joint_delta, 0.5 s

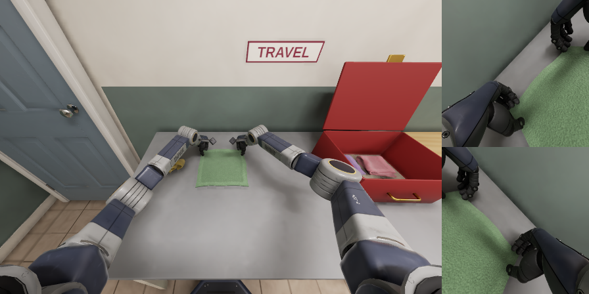R joints 15 74 -85 41 64 -43 18, 727 -113 823, 3 1 -100, 97 24 3, 30, tips 14 25 125, 21 69 125, 4 69 125, -12 70 122, -28 72 109. L joints 8 62 -50 41 37 -52 10, 725 96 821, 3 -1 -100, -97 24 -3, 30, tips 15 -25 124, 21 -69 126, 4 -69 125, -12 -70 122, -27 -72 109. Torso joints 537. Base. Head 0 42. Camera 119 0 1405, 74 0 -67, 0 -100 0

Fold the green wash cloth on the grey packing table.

R501497500501497503500500t500500500m500500500l500500500 L500498500499499503500501t500501500m500500500l500500500 B500500500
